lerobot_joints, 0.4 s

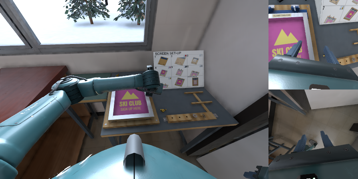R joints 75 132 -124 134 -135 45 71, 120 -491 -9, 16 -18 -97, -77 -64 -1, 50. L joints 76 5 -83 96 -138 86 72, 495 -95 136, 56 -16 -81, -27 -96 0, 76. Torso joints 374. Base. Head 0 43. Camera 112 -1 507, 73 0 -68, 0 -100 0
{"right_j1.pos": 75.0, "right_j2.pos": 132.1, "right_j3.pos": -124.4, "right_j4.pos": 134.3, "right_j5.pos": -135.1, "right_j6.pos": 44.9, "right_j7.pos": 70.9, "right_grip.pos": 45, "left_j1.pos": 75.7, "left_j2.pos": 5.1, "left_j3.pos": -83.0, "left_j4.pos": 95.5, "left_j5.pos": -137.7, "left_j6.pos": 85.7, "left_j7.pos": 72.4, "left_grip.pos": 69, "t1.pos": 373.5, "forward.pos": 0.0, "left.pos": 0.0, "turn_left.pos": 0.0, "pan.pos": 0.0, "tilt.pos": 43.0}

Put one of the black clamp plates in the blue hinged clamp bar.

{"right_j1.pos": 75.1, "right_j2.pos": 131.8, "right_j3.pos": -124.4, "right_j4.pos": 134.0, "right_j5.pos": -134.9, "right_j6.pos": 44.9, "right_j7.pos": 70.8, "right_grip.pos": 45, "left_j1.pos": 75.7, "left_j2.pos": 4.9, "left_j3.pos": -83.0, "left_j4.pos": 95.1, "left_j5.pos": -137.7, "left_j6.pos": 85.5, "left_j7.pos": 72.3, "left_grip.pos": 69, "t1.pos": 373.5, "forward.pos": 21.6, "left.pos": -15.9, "turn_left.pos": -2.7, "pan.pos": 0.0, "tilt.pos": 43.0}
